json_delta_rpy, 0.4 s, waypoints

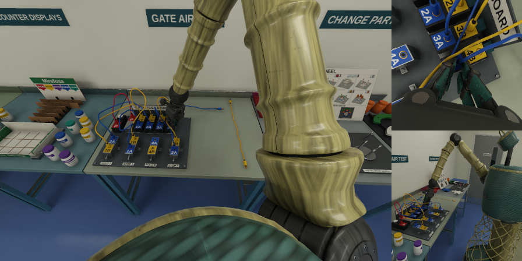R 722 -245 80, 31 10 -95, 30 -95 0, 15. Base. Head -30 46. Camera 117 -41 671, 60 -35 -72, -50 -87 0

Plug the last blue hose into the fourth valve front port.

{"arm": {"position": {"x": -0.3, "y": -0.9, "z": -23.8}, "rotation": {"roll": -0.5, "pitch": 1.2, "yaw": 0.0}, "grip": 0.00}, "head": {"pan": 0.2, "tilt": 0.0}}
